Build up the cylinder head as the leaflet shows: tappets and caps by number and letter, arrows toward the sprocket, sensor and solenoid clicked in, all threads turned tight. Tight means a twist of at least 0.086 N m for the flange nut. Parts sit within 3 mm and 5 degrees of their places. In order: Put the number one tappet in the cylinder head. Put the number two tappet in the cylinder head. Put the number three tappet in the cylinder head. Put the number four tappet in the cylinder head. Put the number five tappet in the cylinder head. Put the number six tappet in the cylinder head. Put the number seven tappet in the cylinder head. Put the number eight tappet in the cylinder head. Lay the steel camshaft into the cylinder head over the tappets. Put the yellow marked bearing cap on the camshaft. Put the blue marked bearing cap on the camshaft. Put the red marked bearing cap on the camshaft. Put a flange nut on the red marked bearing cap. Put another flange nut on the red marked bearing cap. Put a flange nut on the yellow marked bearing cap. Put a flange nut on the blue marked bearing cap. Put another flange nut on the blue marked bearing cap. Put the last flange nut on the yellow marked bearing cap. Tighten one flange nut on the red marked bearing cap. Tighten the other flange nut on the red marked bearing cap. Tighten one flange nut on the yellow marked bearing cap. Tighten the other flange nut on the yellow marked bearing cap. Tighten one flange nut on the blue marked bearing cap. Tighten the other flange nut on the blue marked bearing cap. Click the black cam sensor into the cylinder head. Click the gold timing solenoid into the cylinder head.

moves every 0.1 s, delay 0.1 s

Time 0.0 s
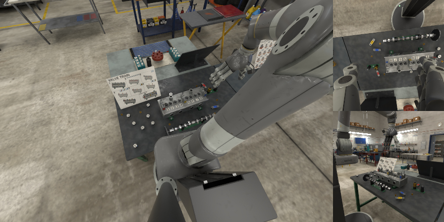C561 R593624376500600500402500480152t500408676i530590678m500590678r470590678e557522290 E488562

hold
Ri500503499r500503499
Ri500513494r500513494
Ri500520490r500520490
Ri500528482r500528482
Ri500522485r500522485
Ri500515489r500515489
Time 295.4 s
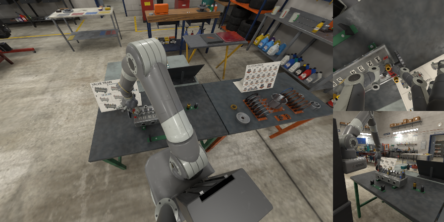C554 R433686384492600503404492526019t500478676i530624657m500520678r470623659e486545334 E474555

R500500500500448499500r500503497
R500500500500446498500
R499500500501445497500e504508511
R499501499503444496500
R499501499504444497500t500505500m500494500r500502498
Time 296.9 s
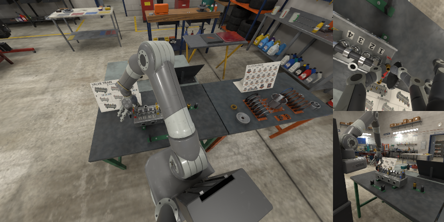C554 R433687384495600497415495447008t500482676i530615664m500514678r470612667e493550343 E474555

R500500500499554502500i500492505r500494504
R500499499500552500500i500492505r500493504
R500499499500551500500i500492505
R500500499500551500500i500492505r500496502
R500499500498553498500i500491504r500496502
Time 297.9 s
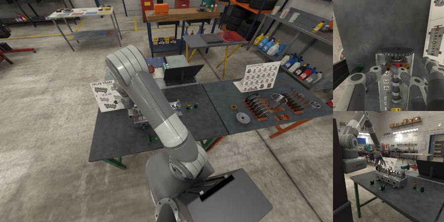C554 R433687384500600500499500600008t500482676i530595676m500514678r470598675e473548327 E474555

R501500499500556500500
R501499499500556500500
R500500499500556500500
R500499499500556500500
R500499499500556500500
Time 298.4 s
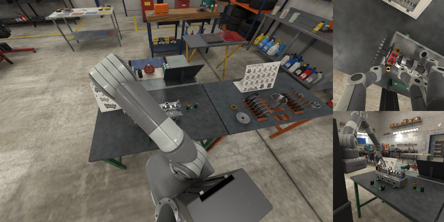C554 R433687384500600500588500547008t500482676i530594676m500514678r470597676e464550319 E474555

R500500499500557500500
R500499499501557500500
R500499499500554499500t500506498m500490497r500499500
R500499499500535500500t500502499m500496499
R500500500500514500500t500499500m500501500r500501500
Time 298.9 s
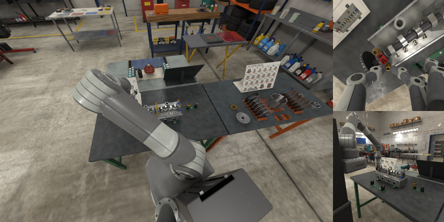C554 R433687384500600500585500447009t500482676i530594676m500514678r470596676e454556310 E474555

R500500500500504500500t500498500m500502500r500501500
R500500500t500497500m500503499
Rt500496500m500503499
Rt500498500
Ri500509496m500503500r500508496
Ri500519490r500515491
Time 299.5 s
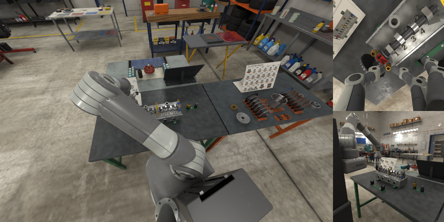C554 R433687384500600500581500442017t500478676i530594676m500518678r470597676e453557309 E474555

R500500500500489500500i500520489r500516490
R501499500500466500500i500516489r500514491
R501499501500448500500i500511491r500513490
R500498501500443500500i500505496r500511491
R500499501500443500500
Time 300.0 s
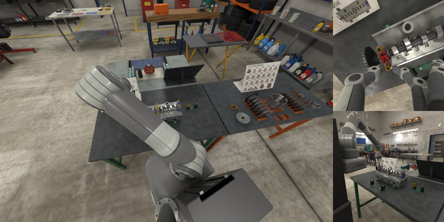C554 R433687384500600500599500484019t500478676i530616665m500520678r470617664e457554313 E474555

R500499500500443500500
R500500500500443500500i500505496
R500500500500443500500i500505496
R500500500500444500500
R500499500500444500500
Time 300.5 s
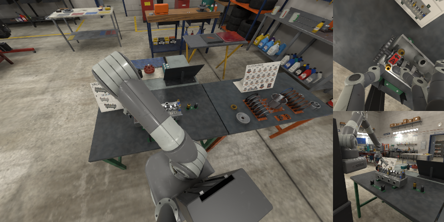C554 R433687384500600500557500582019t500478676i530622660m500520678r470624657e467549321 E474555

R500500500500443500500
R500500500501443500500
R500500500503444501500
R500499499504444503500
R501500499503445503500
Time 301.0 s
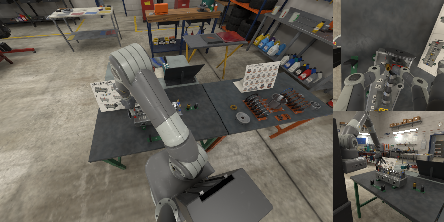C554 R433687384499600503453497588019t500478676i530625657m500520678r470624657e477547328 E474555

R502500500502447502500
R501500500500448501500
R500500500500448501500
R500500501500448500500
R500500501500447498500
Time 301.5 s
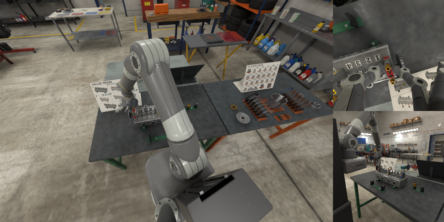C554 R433686384492600501400492503019t500478676i530625657m500520678r470624657e490546337 E474555

R499500500501445497500t500504500m500496500
R499501499503444496500t500505500m500495500
R500501499504444496500t500505500
R499500499503444498500t500500499m500495500
R499501499501447499500t500501499m500499499
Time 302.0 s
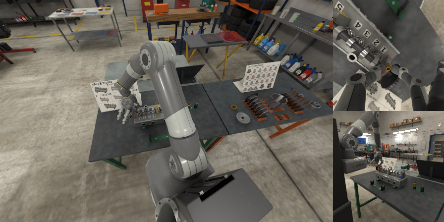C554 R433687384499600500450499414012t500481676i530625657m500516678r470624657e495551344 E474555

R500501500500466500500t500505498i500498502m500495498r500498501
R500501500t500508497i500494505m500492496r500493506
R500501499500518500500t500508498i500493506m500489496r500493506
R500500499500543500500t500507498i500493506r500492506
R500500500498554501500i500492506r500492506
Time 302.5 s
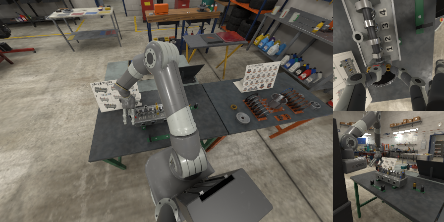C554 R433687384500600500488500401009t500482675i530620661m500514677r470619662e497552346 E474555

R500500500496556502500i500492506r500492506
R501500501496557504500i500492506r500492505
R501500500497557504500i500492505r500492505e494492488
R501500499499555503500r500492505
R500500499500553501500i500497502r500492505
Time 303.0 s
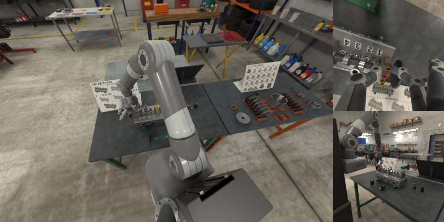C554 R433687384494600498407493464008t500483676i530609669m500514678r470607670e492549341 E474555

R500500499500552500500i500496502r500492504
R500500499500551500500
R500500500499552499500
R499500500497555498500i500497501r500497501
R499500500496556497500i500496502
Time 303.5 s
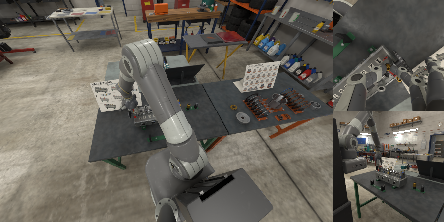C554 R433687384494600504421493561008t500483675i530602673m500514678r470597675e482546332 E474555

R499500501496556497500
R500500501497557499500i500496502
R500500500499557500500
R501500500500556500500
R501500500500556500500
